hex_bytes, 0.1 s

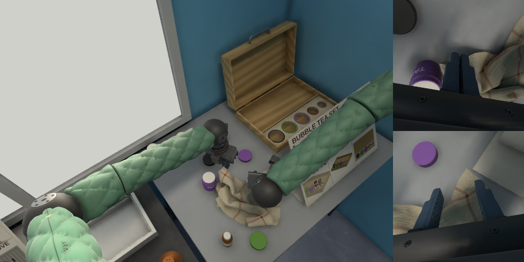R 159 867 462, 13 74 66, 98 1 -19, 46. L 26 872 515, 17 99 -2, 85 -15 -50, 2. Base. Camera 955, -8 78 62, 99 10 0

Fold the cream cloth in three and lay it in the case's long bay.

8058178507EC7FD8149DC800800800800800800FFF800800800
